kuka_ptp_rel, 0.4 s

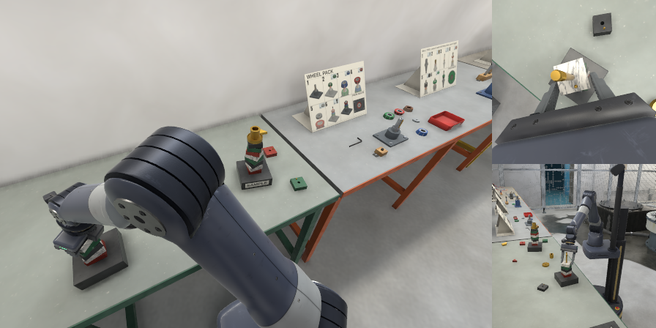R joints -54 41 78 8 35 -17, 393 494 142, 19 41 -89, 91 -42 0, 63. Torso joints 537. Base. Camera 20 134 705, 69 -18 -70, -25 -97 0

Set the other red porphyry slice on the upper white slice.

PTP_REL {A1 0.04, A2 -1.03, A3 0.38, A4 -0.10, A5 0.64, A6 0.10}
GRIP(71.5)
